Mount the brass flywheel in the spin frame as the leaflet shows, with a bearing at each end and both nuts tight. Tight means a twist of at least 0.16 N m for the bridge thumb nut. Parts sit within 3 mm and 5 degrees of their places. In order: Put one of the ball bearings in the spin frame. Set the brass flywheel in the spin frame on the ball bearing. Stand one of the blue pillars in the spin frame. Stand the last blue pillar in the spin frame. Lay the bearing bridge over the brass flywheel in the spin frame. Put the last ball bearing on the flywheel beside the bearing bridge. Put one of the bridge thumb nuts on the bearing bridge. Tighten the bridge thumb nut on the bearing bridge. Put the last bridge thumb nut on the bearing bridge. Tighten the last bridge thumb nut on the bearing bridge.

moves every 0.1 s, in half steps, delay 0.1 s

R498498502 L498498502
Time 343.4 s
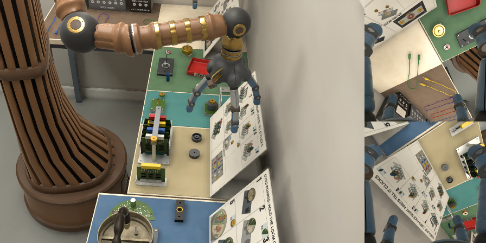C543 R541707495500600500480500598196t500390679i609500679m500609679r391500679e437646491 L520724720500600500520500402196t500610679i610500679m500390679r390500679e422687703

Li503500499r497500499
Li513500495r487500495
R496496502 Li523500489r477500489
Li529500483r471500483
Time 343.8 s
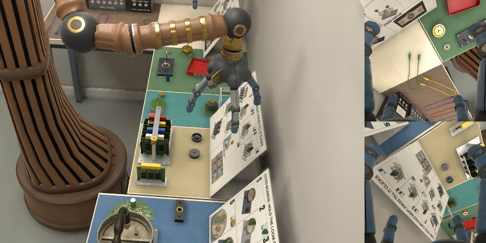C543 R541707495500600500480500598196t500390679i609500679m500609679r391500679e437646491 L520723720500600500520500402196t500610679i621500674m500390679r379500674e422687703

L496500502i523500484r477500484
Li514500489r486500489
Li507500494r493500494
Lr496500497
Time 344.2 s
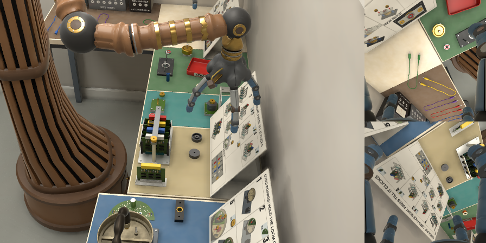C543 R541707495500600500480500598196t500390679i609500679m500609679r391500679e437646491 L520724720500600500520500402196t500610679i644500659m500390679r356500659e422687703

Lt500499500m500501500
R492496501 L496498502500504500500t500494500i501500499m500506500
R486494501 L492496501500512500500t500489500m500512500
R482494500 L492494499500516498500t500489500m500512500e503500488
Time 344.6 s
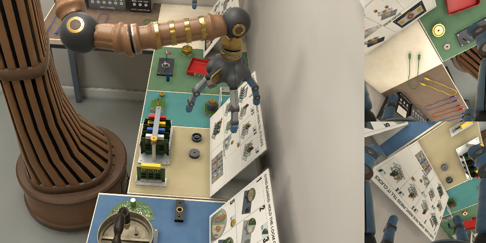C543 R541707495500600500480500598196t500390679i609500679m500609679r391500679e437646491 L519723720500600500518500402192t500606679i646500658m500394679r354500657e422687703

R478494498 L492494501500518498500t500491500m500511500e505498466
R480494498 L490494499500518500500t500494500m500511500e510496451
R482494498 L488494499500518500500t500495500m500511500e511494447
R484494499 L490496499500518500500t500495500m500511500e510494453
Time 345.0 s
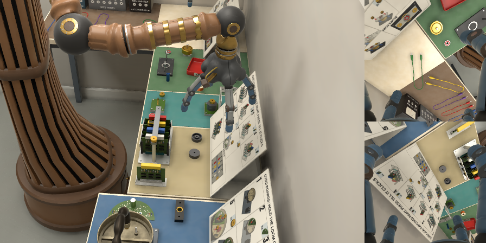C543 R537706495500600500480500598196t500390679i609500679m500609679r391500679e433646490 L518722720501600500504500400166t500594679i646500657m500409679r354500657e422687697

R484492499 L490496499502520500500t500493500m500511500e510494459
R482494500 L488496501502520502500t500492500m500511500e509494465
R482494500 L488494501500518502500t500492500m500512500e509494469
R480492498 L488494499500520500500t500492500m500512500e509492469
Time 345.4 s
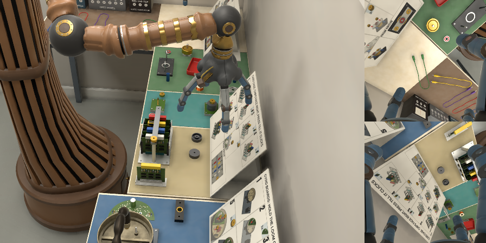C543 R533705494500600500480500598196t500390679i609500679m500609679r391500679e429647490 L516721720500600500487500401141t500584679i646500657m500424679r354500657e423686686

R466488495 L484490497502534500500t500492500m500512500e506490456
R453486492 L476488496502548500500t500492500m500512500e507488444
R445484489 L472486496500558500500t500492500m500512500e507486440
R441484491500500500500 L470484495500564502500t500492500m500512500e507484442
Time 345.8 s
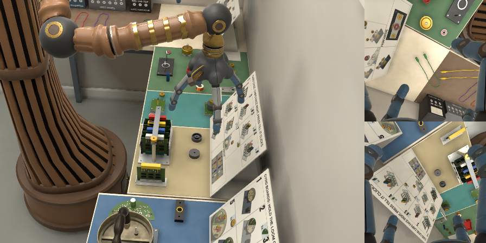C543 R525703492500600500480500598196t500390679i609500679m500609679r391500679e421649488 L512719719501600499454500411117t500575679i646500657m500438679r354500657e423685676

R444484493 L470486497502564502500t500490500m500512500e507484446
R452486494 L472486498502560502500t500489500m500512500e504484452
R460490495 L478488498502550502500t500488500m500513496e505486462
R468492497 L484492499502536502500t500488500m500513491e506490472
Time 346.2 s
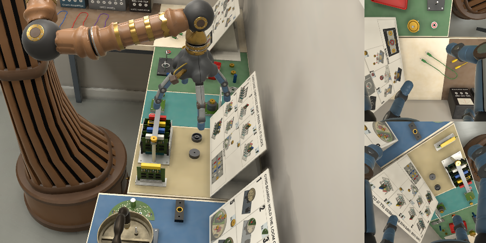C543 R515700490501600500480500598196t500390679i609500679m500609679r391500679e413650488 L506717718501600500422500437094t500564679i646500657m500450679r354500657e423683668

R480494498 L490496499500520502500t500487499m500511488e505494484
Lt500487498m500511487e507494493
R496496502 L498498502t500487494m500504494
Lt500489491m500504496
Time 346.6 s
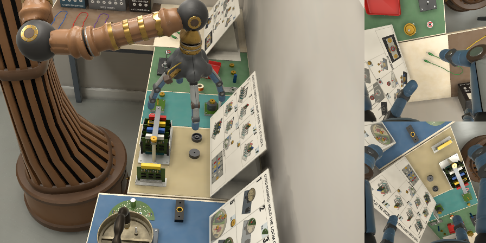C543 R512700489500600500480500598196t500390679i609500679m500609679r391500679e409650488 L505716717500600500415500448063t500548678i646500657m500465665r354500657e423682664

Lt500490489
Lt500490491m500499500
Lt500491497i497500503m500510495r502500502
R494496503 L496498504t500502502i500500501m500501500r501500500
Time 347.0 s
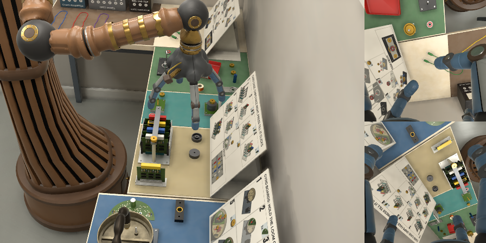C543 R512700489500600500480500598196t500390679i609500679m500609679r391500679e409650487 L505716717500600500415500447045t500532666i646500658m500468663r354500658e423681664

L494498503t500501498
Lt500499496i501500499m500498501r499500499
Lt500493494i498500502m500509494r499500499
L498498502t500501500i501500499m500499500r495500496
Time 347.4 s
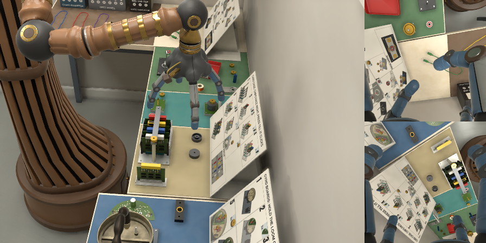C543 R511699489500600500480500598196t500390679i609500679m500609679r391500679e409650487 L504716717500600500415500447041t500531663i644500659m500471662r358500661e423682664

Lt500501500i503500498
B502495500
Li502500498 B505485500
Li501500499 B508475500
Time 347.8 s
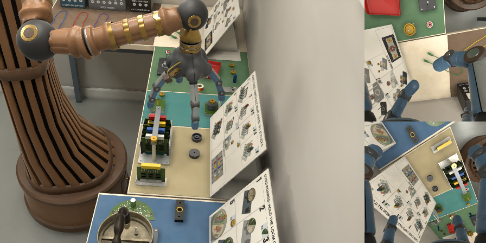C543 R512699489500600500480500598196t500390679i609500679m500609679r391500679e409650487 L505716717500600499415500447044t500532663i645500658m500469663r356500659e423682664

L503500492502500500500r498500498 B511466500
B514459500
L500498496 B515456501
Lr497500497 B515456501
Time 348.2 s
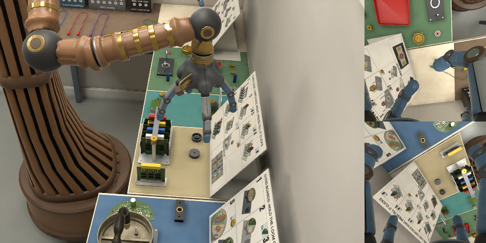C543 R522700471500600500480500598196t500390679i609500679m500609679r391500679e420650470 L515716699500600500415500447044t500532663i646500657m500469663r356500660e433681646

B514459500
B512466500
B508475500
B505484500
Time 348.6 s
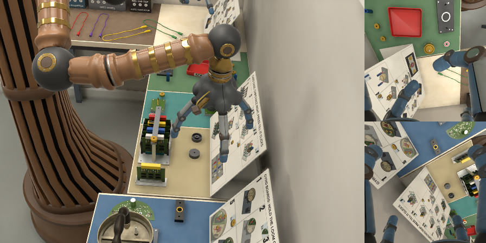C543 R531700457500600500480500598196t500390679i609500679m500609679r391500679e428650456 L524716685500600500415500447044t500532663i646500657m500469663r356500660e441682633

hold
hold
B500500500
R498502502 L498502500
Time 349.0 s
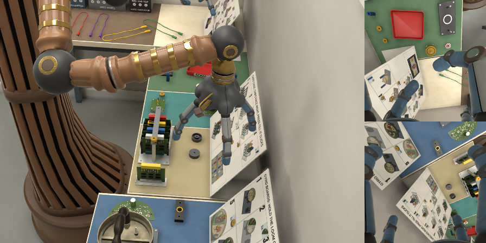C543 R531699457500600500480500598196t500390679i609500679m500609679r391500679e429651454 L524716685500600500415500447044t500532663i646500657m500469663r356500660e442682631

R500514496e506512499 L500512496e502510496
R500528496e506526499 L500524496e504526498
R498536500e504536498 L498536500e504536498
R496540504e504542500 L498544502e500540500
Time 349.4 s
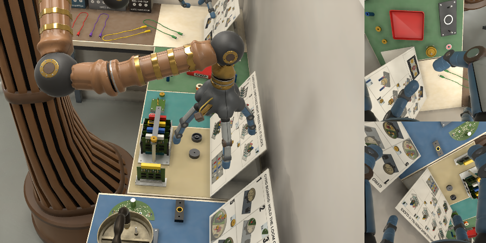C543 R532705456500600500480500598196t500390679i609500679m500609679r391500679e429656454 L524721684500600500415500447044t500532663i646500657m500469663r356500660e442687631

R496548504e502546504 L496552504e498542502
R496544504e504542502 L496548504e500540500
R498538502e504538500 L498540502e502538498
R498534500e506536499 L498534500e504536498
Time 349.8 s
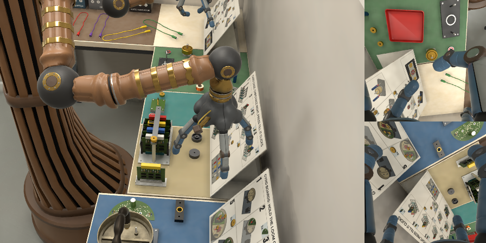C543 R531715456500600500480500598196t500390679i609500679m500609679r391500679e429665455 L524732684500600500415500447044t500532663i646500657m500469663r356500660e442696631

R498536502e506538499 L498536502e504538498
R498538502e504540500 L498540502e504540498
R498538502e504542500 L498542502e502540498
R498538502e504540500 L496540502e502540498
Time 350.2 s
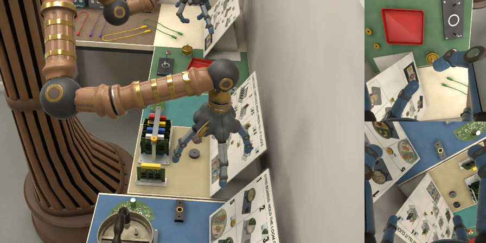C543 R531724456500600500480500598196t500390679i609500679m500609679r391500679e429674455 L524741684500600500415500447044t500532663i646500657m500469663r356500660e442705631

R498538502e504540498 L496538502e502540498
R496538502e504540500 L498540502e502540498
R496536502e504540500 L498538502e504538498
R498538502e504540500 L498540502e502538498
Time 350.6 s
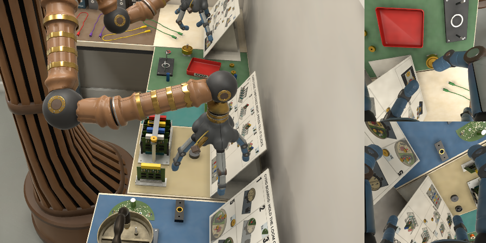C543 R531732456500600500480500598196t500390679i609500679m500609679r391500679e429681455 L524749684500600500415500447044t500532663i646500657m500469663r356500660e442712631

R498538502e504538498 L498538502e502538500
R498536502e504538498 L498536502e502538498
R498530502e506536499 L498532502e506536497
R498522502e506532497 L498524500e508532497
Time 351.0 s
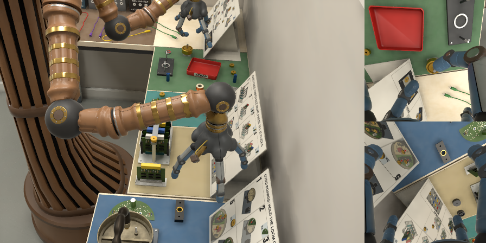C543 R531741456500600500480500598196t500390679i609500679m500609679r391500679e429690454 L524757684500600500415500447044t500532663i646500657m500469663r356500660e442721631

R498510502e506518497 L498512502e506518497
hold
hold
L496500502
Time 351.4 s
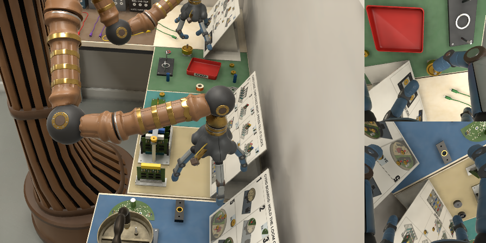C543 R531743456500600500480500598196t500390679i609500679m500609679r391500679e429694454 L524759684500600500415500447044t500532663i646500657m500469663r356500660e443725631

hold
hold
L490506505500510500500e496502502
L479514514500524500500e483508507
L464522525500540500500e471518515
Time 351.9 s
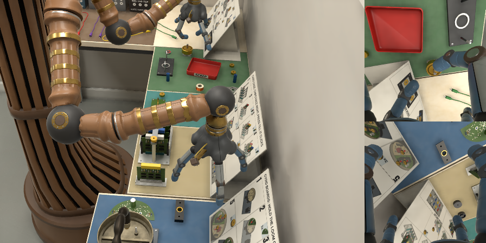C543 R532743456500600500480500598196t500390679i609500679m500609679r391500679e429694454 L523760685500600500414500450044t500532663i646500657m500469663r356500660e442726631

L451530534500554500500e457528528
L444536537500562500500e446534537
L442538539498566500500e440532545
L440538539498566500500e433532556
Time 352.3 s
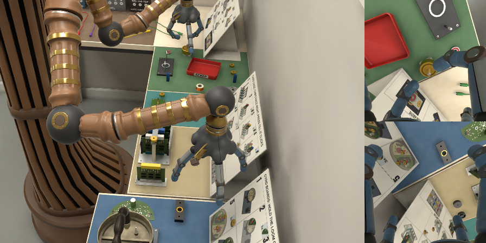C543 R531743456500600500480500598196t500390679i609500679m500609679r391500679e429694454 L513767692500600501400500493044t500532663i646500657m500469663r356500660e428733640

L440538539500566500500e425532572
L447534535500558502500
L457528530498548502500
L462524525498542500500
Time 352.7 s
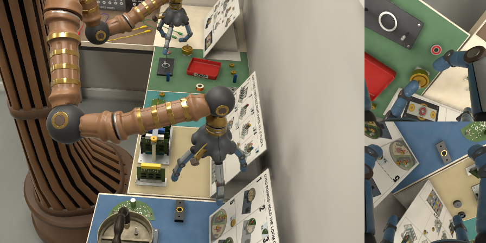C543 R531743456500600500480500598196t500390679i609500679m500609679r391500679e429694454 L501775700500600501408499539044t500532663i646500657m500469663r356500660e412740657

L466520519498534500500
L472516518498526500500
L483510511498516500500
L491504505
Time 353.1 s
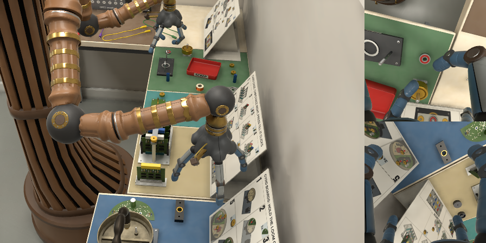C543 R531743456500600500480500598196t500390679i609500679m500609679r391500679e429694454 L495779704500600501421499561044t500532663i646500657m500469663r356500660e400740674

hold
hold
hold
hold
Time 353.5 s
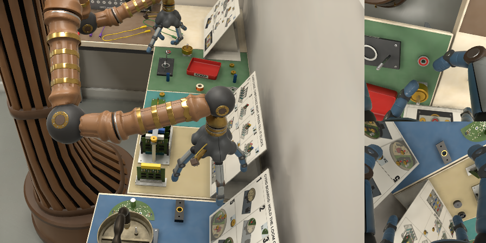C543 R532743456500600500480500598196t500390679i609500679m500609679r391500679e429694454 L495779704500600500421500561044t500532663i646500657m500468663r356500660e400740674

L498518500
L502536496
L502546496e484498525
L502548496
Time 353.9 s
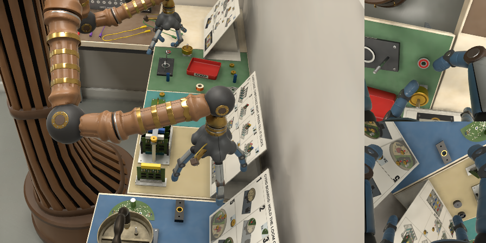C543 R531743456500600500480500598196t500390679i609500679m500609679r391500679e429694454 L495783703500600500421499561044t500532663i646500657m500468663r356500660e398740676

L500542500
L500530500
L498516502
hold
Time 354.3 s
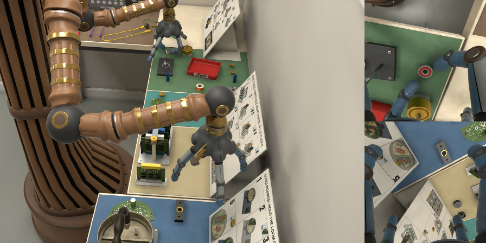C543 R531743456500600500480500598196t500390679i609500679m500609679r391500679e429694454 L496793703499600500421499561044t500532663i646500657m500468663r356500660e396740680

hold
hold
L498502500
L500506500
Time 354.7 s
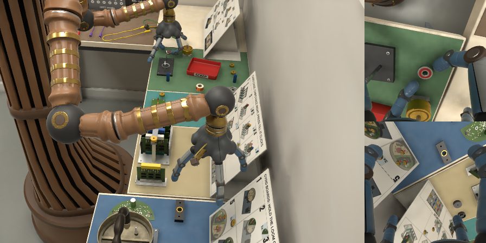C543 R531743456500600500480500598196t500390679i609500679m500609679r391500679e429694454 L496793703500600500421500561044t500532663i646500657m500468663r356500660e395740680

L500508502500502498500
L498508502
L498508502
L498506500498500500500
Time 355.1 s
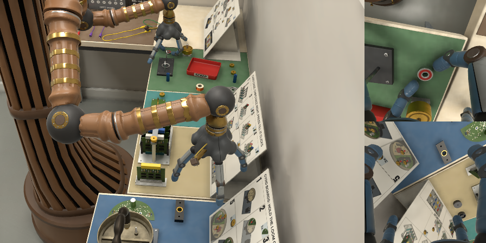C543 R531743456500600500480500598196t500390679i609500679m500609679r391500679e429694454 L496795703500600501422500562044t500532663i646500657m500468663r356500660e395740681

L498506500
L498508502
L498500502t500501500m500501499r498500498
Lt500499499i497500503m500505498r500500499
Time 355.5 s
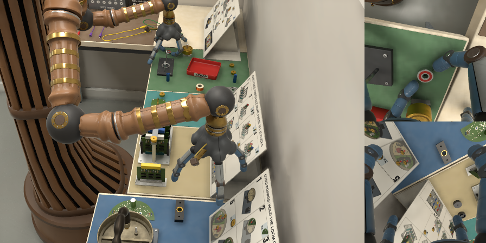C543 R531743456500600500480500598196t500390679i609500679m500609679r391500679e429694454 L496796703500600500422500562044t500532662i646500657m500469662r356500660e395740681

Lt500496498i493500506m500509496r503500503
Lt500494497i493500506m500510495r507500505
L498498500i492500506r507500506
Lt500496498i492500506r508500506
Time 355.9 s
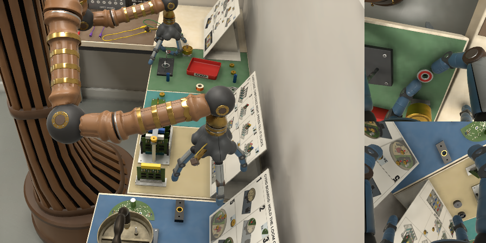C543 R531743456500600500480500598196t500390679i609500679m500609679r391500679e429694454 L496796703500600500422500562031t500528660i640500663m500477658r362500665e395740681

Lt500504503i507500494m500491505r491500492
Lt500506504i506500495m500489506r488500490
Lt500501503i509500492m500497505
Lt500496501i504500496r495500496
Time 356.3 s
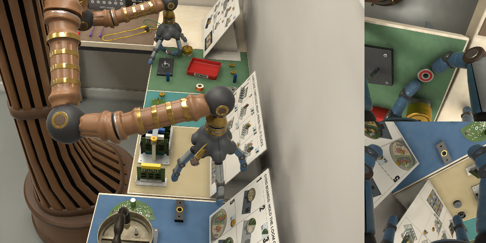C543 R531743456500600500480500598196t500390679i609500679m500609679r391500679e429694454 L496796703500600500422500562040t500530662i643500660m500471662r356500659e395740681

hold
Lt500495500m500505500r501500501
Lt500495500m500505500
Lm500505500
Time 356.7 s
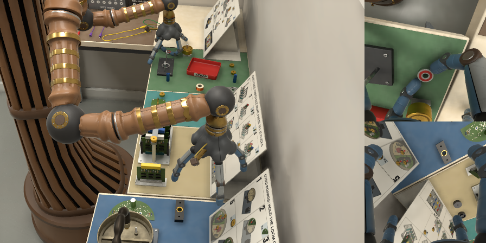C543 R531743456500600500480500598196t500390679i609500679m500609679r391500679e429694454 L496796703500600500422500562028t500524663i646500657m500476663r354500658e395740681

Lt500501500m500501500
Lt500499498i498500502m500504497r501500501
Lt500496496i495500504m500508494r505500504
Lt500493496i492500506m500509494r509500508
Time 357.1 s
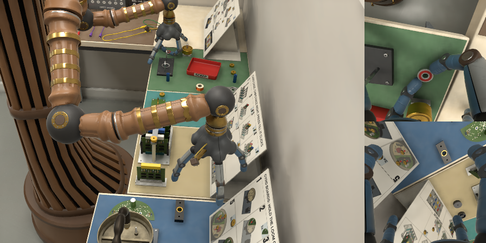C543 R531743456500600500480500598196t500390679i609500679m500609679r391500679e429694454 L496796703500600500422500562026t500524662i644500659m500478662r355500659e395740681

L498496502i492500506
L498474502i492500506r508500506
L498448500500500502500i492500505m500508495r508500506
L498432500i492500505r508500506
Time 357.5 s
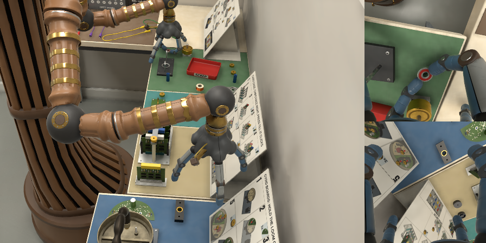C543 R531743456500600500480500598196t500390679i609500679m500609679r391500679e429694454 L496790703500600500422500562023t500522662i635500666m499479662r366500667e397740678

L498426500i492500505m501508496r508500505
L496434500r505500503
L491464491502498500500t500494497i495500504r502500501e511500491
L493484489502496500500i494500503r504500502e481496557
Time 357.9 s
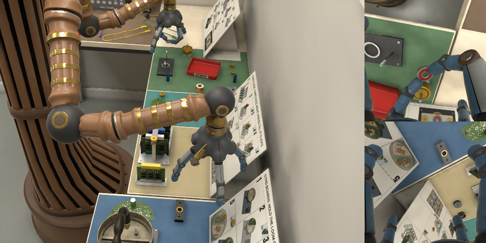C543 R532743456500600500480500598196t500390679i609500679m500609679r391500679e429694454 L496778702500600499421501562023t500522662i627500670m500479662r373500672e403741668

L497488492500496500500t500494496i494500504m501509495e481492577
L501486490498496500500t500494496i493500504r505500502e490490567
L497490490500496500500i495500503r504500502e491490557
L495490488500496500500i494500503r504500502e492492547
